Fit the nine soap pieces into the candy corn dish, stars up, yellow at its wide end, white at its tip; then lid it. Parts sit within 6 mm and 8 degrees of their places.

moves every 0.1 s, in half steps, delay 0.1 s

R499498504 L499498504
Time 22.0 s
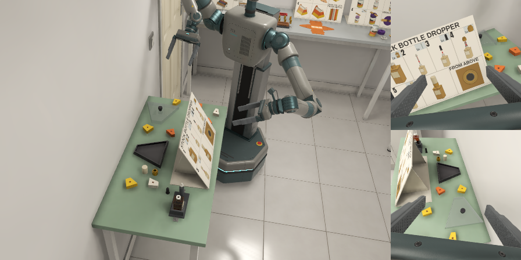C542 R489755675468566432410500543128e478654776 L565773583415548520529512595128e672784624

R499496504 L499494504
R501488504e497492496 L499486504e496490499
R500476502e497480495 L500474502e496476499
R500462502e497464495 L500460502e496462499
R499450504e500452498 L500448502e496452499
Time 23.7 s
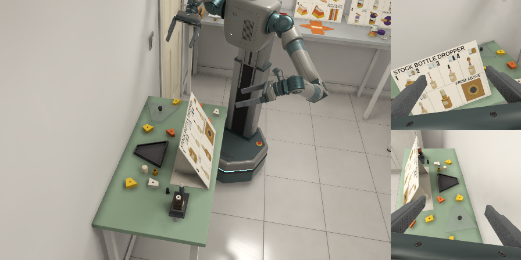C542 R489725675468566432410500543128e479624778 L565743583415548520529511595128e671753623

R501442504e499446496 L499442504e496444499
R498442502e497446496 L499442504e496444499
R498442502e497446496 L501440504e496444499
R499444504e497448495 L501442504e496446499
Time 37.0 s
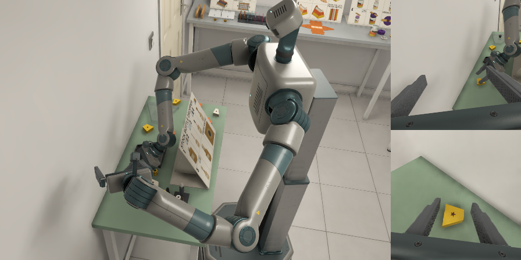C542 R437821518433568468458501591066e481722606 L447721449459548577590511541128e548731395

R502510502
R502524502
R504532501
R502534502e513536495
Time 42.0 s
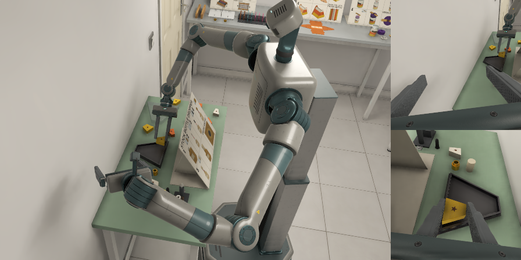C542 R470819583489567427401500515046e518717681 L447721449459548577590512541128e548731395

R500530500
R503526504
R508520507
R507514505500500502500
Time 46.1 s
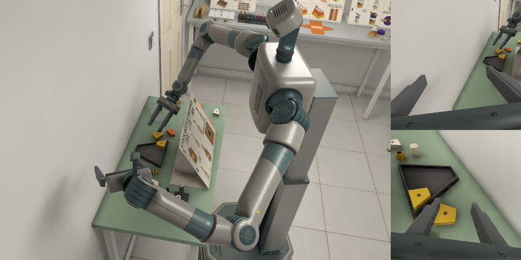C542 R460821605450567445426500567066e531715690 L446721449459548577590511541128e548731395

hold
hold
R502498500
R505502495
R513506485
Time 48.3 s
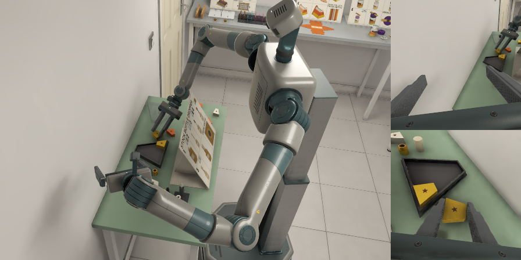C542 R462826602451567445426500567046e530720688 L446721449459548577590511541128e548731395

R451418510505528495500e456426493
R426420515508546490500e436424477
R410436519511564485500
R410456519511574483500e417464446
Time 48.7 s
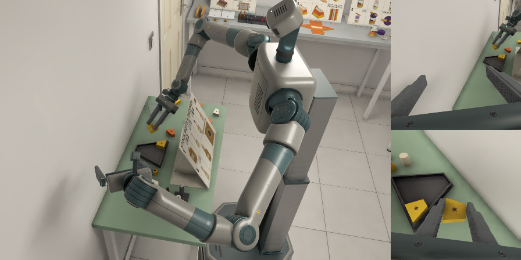C542 R454813604444570455438501578046e525710688 L447721449459548577590512541128e548732395

R421472514509580484500e419490437
R440482506507584484500
R458488496503586487500
R477492488502586489500
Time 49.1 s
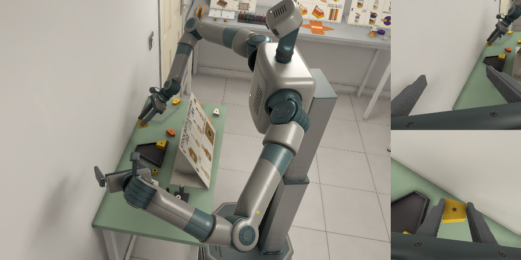C542 R441809606438577485477501597046e512705680 L446721449459548577590511541128e548732395

R494498481500586492500
R509500474501586494500
R524502466501586496500
R535504462500586498500
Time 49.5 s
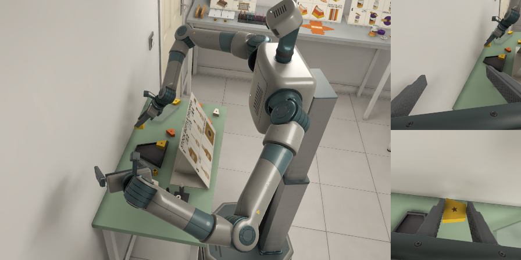C542 R440809602443580518530500595046e498713661 L446721449459548577590512541128e548732395

R546506458500586500500e444554379
R556506454503584504500e447548372
R563508450505584505500e454550369
R571510447507584505500
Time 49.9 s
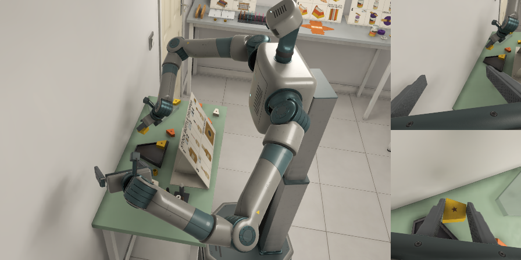C542 R447810595457580542570500571046e490721642 L447721449459548577590512541128e548732395

R574514444509584504500e474556364
R576516443511584506500e473536359
R576520443515584505500e471514351
R570522445517580505500e475502352
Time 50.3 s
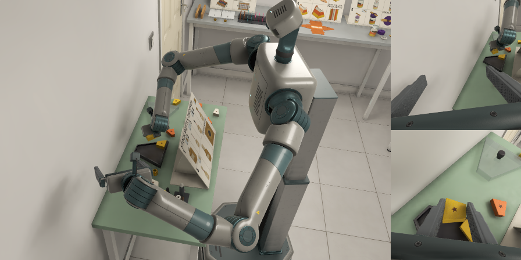C542 R459813586480576562595499531046e485727621 L447721449459548577590512541128e548732395

R563524448517576505500e483500360
R550522457517566503500e493500379
R540522467513552501500e498502402
R526516478508536500500e500498431
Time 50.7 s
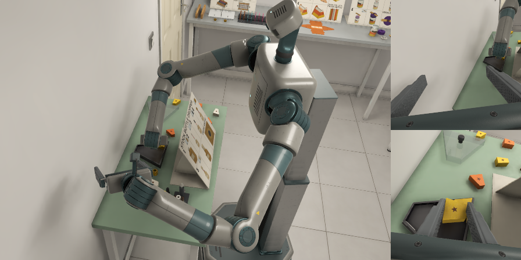C542 R467817579503569572600499496046e483727604 L446721448459548577590511541128e548732395

Re500498459
hold
R504500499
hold
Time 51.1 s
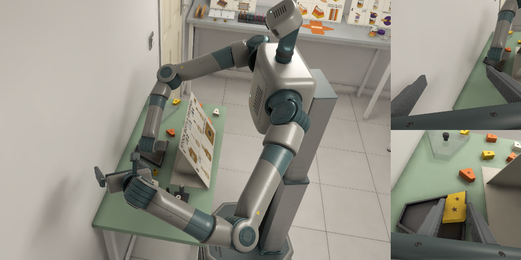C542 R469819576512568573599500484046e483727596 L447721449459548577590512541128e548732395

hold
hold
hold
R501498506
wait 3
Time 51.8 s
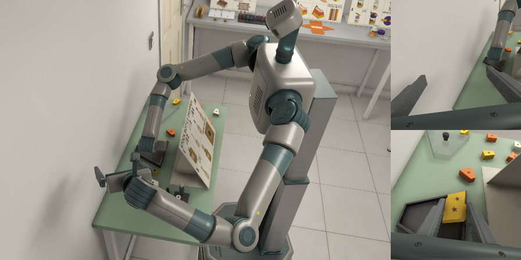C542 R469819577512568573599500484046e483727596 L447721449459548577590511541128e548732395

hold
R500504502
R500510500
R500518500
R500522502
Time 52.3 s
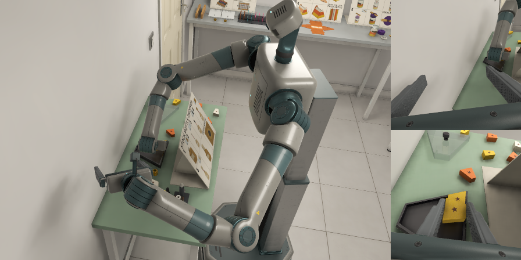C542 R469819577512568573599500484046e483727596 L447721449459548577590511541128e548732395

R503524504
R503524504
R505520503
R507516503
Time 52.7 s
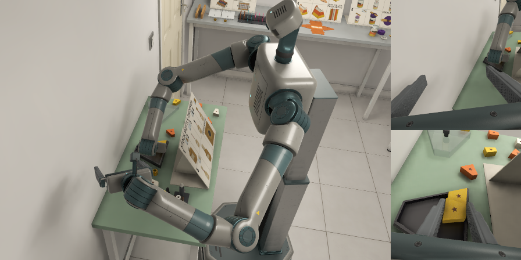C542 R469823577512567573599500484046e485730595 L446721449459548577590511541128e548732395

R507512503
R507510503
hold
hold
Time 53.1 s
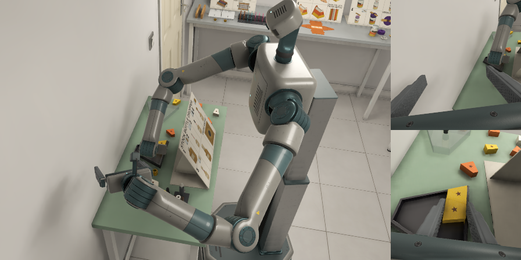C542 R470826577512568573599500484046e485732594 L447721449459548577590511541128e548732395

R502500502
hold
hold
R502500502500500500510
R502500502500500500508
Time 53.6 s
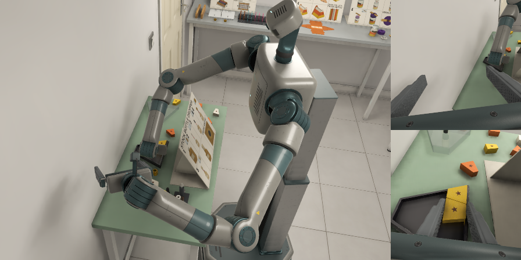C542 R470826577512567573599500484048e485732594 L447721449459548577590512541128e548732395

hold
hold
R501496504500500500504
R501488504
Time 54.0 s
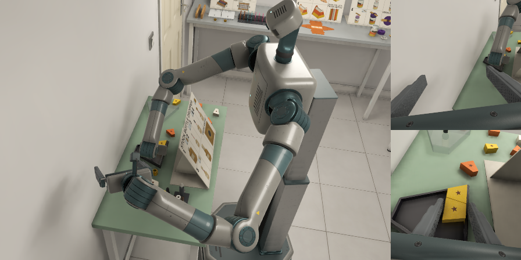C542 R470827577512567573599500484058e486732594 L447721449459548577590511541128e548732395

R503478505500502500508
R508472519498508500500
R514470538498518500500
R525476570496534503500e489472574
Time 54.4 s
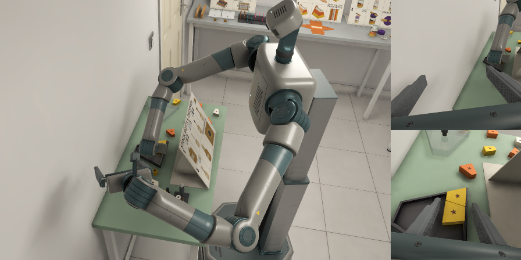C542 R470823579514568572598500481066e484730598 L447721448459548577590511541128e548732395

R539482598496546501500e490466598
R551488618496558501500e499470625
R565494627496566501500e514482644
R574496630496568503500e529490657
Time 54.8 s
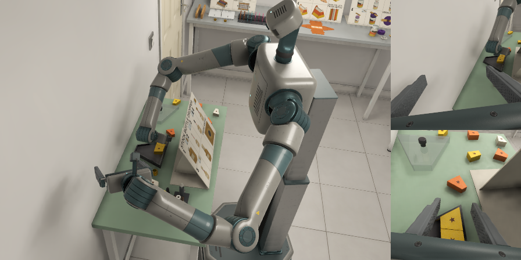C542 R476821593530569566591500458066e483726611 L446721449459548577590511541128e548732395

R581498626496570503500e542492663
R588500621498568502500e551492657
R593500615498568500500
R599500610498566500500
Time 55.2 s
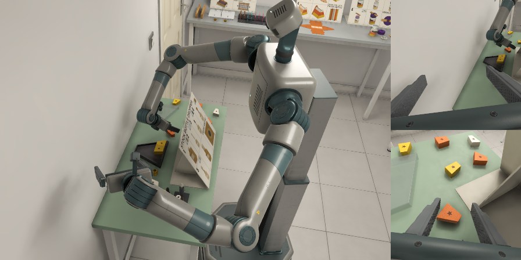C542 R490821615553571546565501424066e491724643 L447721449459548577590512541128e548732395

R602500606498564500500
R604500599500562500500
R607500594500562500500
R609498590500560500500
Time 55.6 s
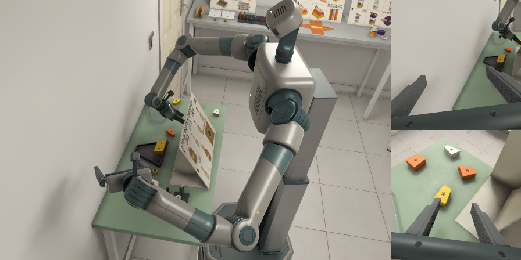C542 R507821632565572525535500406066e506721668 L447721449459548577590512541128e548732395

R612498587500560500500
R613498581500558498500
R614498578500556498500
R614496574500554498500
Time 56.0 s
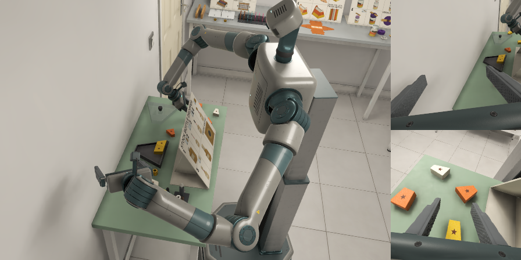C542 R522821644570571505507500400066e520718683 L447721449459548577590512541128e548732395

R613496571500552500500
R607496564500550500500
R600496557500544498500
R583496544500536498500
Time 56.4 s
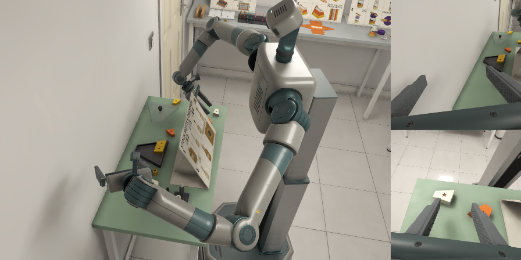C542 R542821656568571482475500403066e545710699 L447721449459548577590512541128e548732395

R564496534500528498500
R539496520
R520498510
hold
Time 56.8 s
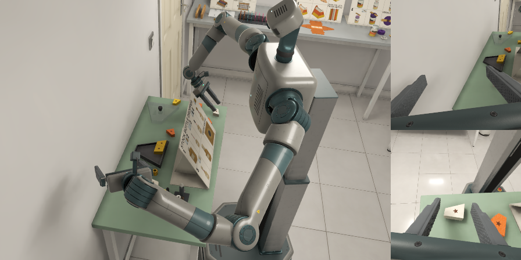C542 R550821661566571474463500407066e553707702 L447721449459548577590512541128e548732395

hold
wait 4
R502498498
R503498495
hold
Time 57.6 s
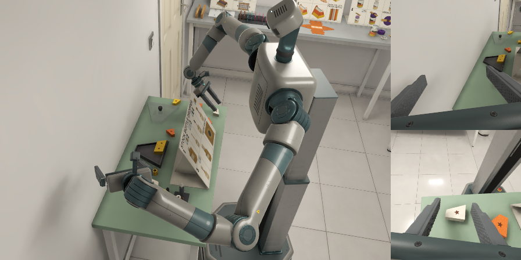C542 R550821661566570474463500407066e553707702 L447721449459548577590512541128e548732395

hold
R502498500
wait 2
R502512498
R502526498
